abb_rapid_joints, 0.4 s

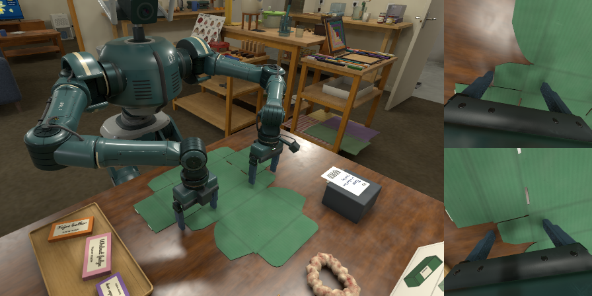R joints 84 33 -92 88 -93 83 56, 500 -133 768, -2 5 -100, 1 100 5, 100. L joints 82 33 -88 88 -95 84 55, 510 133 775, 2 -6 -100, -1 -100 6, 100. Torso joints 261. Base. Camera 911 -438 1314, -61 58 -54, 68 73 2
T_ROB_R: MoveAbsJ [83.5,32.6,-91.6,88.2,-92.9,83.0,56.4], vmax, fine, tool0;
T_ROB_R: g_MoveTo 100.0;
T_ROB_L: MoveAbsJ [82.2,33.0,-88.3,88.2,-95.4,83.6,54.9], vmax, fine, tool0;
T_ROB_L: g_MoveTo 100.0;
Set_torso [260.6];
Set_base [0.0,0.0,0.0];

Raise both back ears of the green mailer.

T_ROB_R: MoveAbsJ [83.3,32.2,-91.7,88.5,-93.2,82.8,57.0], vmax, fine, tool0;
T_ROB_L: MoveAbsJ [81.9,34.4,-88.4,89.9,-95.7,83.3,55.2], vmax, fine, tool0;
Set_base [0.0,0.1,0.0];
